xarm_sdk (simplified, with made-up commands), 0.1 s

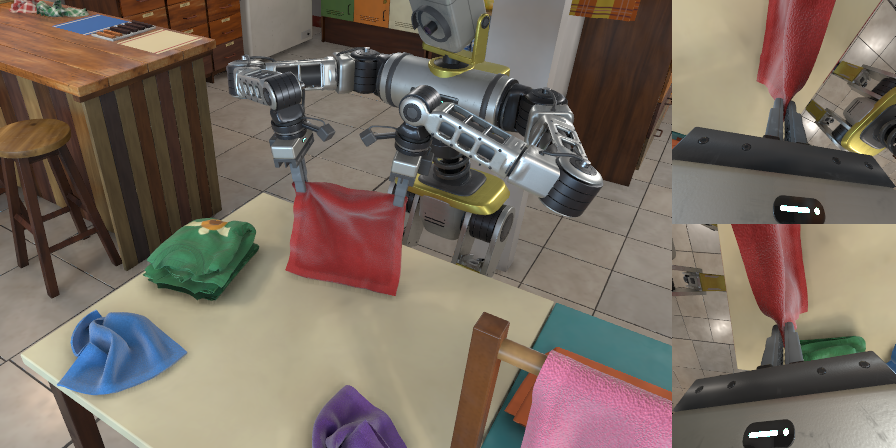R 418 -133 1049, -10 10 -99, 94 34 -6, 5. L 348 63 1052, -2 -14 -99, -94 -34 7, 5. Base. Camera 1223 538 1659, -67 -48 -56, -59 81 1
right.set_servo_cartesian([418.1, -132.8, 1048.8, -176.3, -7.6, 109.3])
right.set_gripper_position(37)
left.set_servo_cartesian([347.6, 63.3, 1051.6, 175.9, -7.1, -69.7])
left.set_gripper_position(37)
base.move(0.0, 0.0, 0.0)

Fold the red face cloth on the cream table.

right.set_servo_cartesian([400.1, -150.2, 1066.3, -175.2, -8.3, 106.2])
right.set_gripper_position(0)
left.set_servo_cartesian([339.8, 52.1, 1069.2, 175.0, -7.7, -73.0])
left.set_gripper_position(34)
base.move(-0.1, 0.0, 0.0)
